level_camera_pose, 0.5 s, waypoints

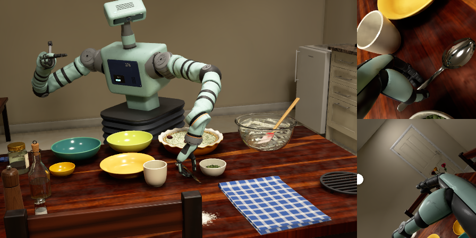R -521 237 1823, 85 -17 -50, -51 -1 -86, 81, tips 13 -10 103, 18 89 104, 3 90 105. L 27 624 1474, 32 93 20, 83 -37 41, 16, tips 13 -25 105, 17 -54 106, 4 -53 105. Camera 1405, -1 28 96, 100 3 0
R370559706585483450449499414081t500500500i500500500m500500500 L507656619532593520583463541016t500500500i500500500m500500500

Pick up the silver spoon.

L507657619532593520583462541016i501500500m500500501
